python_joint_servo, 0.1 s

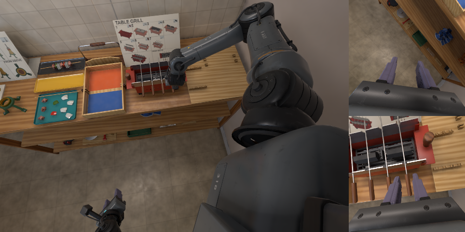R joints 27 78 -61 110 -55 -51 -11, 369 -515 196, 26 -43 -86, -86 -51 0, 29. L joints 61 51 -103 123 -32 -48 -65, 388 125 211, 43 -25 -87, -35 -93 10, 46. Torso joints 786. Base. Head -69 69. Camera 180 -52 933, 13 -34 -93, -93 -36 0
right.servo_j([0.467, 1.354, -1.063, 1.914, -0.963, -0.894, -0.192])
right.gripper.move(0.029)
left.servo_j([1.073, 0.886, -1.805, 2.152, -0.565, -0.836, -1.136])
left.gripper.move(0.046)
torso.move(0.786)
base.move(0.000, 0.000, 0.000)
head.move(-1.200, 1.200)

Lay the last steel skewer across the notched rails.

right.servo_j([0.486, 1.404, -1.027, 2.050, -1.133, -0.899, -0.024])
right.gripper.move(0.069)
left.servo_j([1.073, 0.886, -1.805, 2.152, -0.566, -0.837, -1.136])
